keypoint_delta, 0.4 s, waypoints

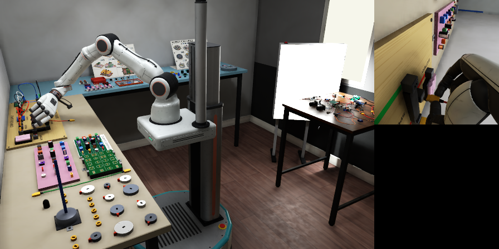R -826 606 1454, -73 53 -43, 49 -3 -87, 1, tips 25 50 154, 26 81 156, 9 64 89, -14 61 79, -32 60 72. Base. Camera 1516, -1 39 92, 100 2 0

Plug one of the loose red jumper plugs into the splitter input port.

R499507500505503495501503503t502517492i503484491m500500500r499500500l501500500 B500500500
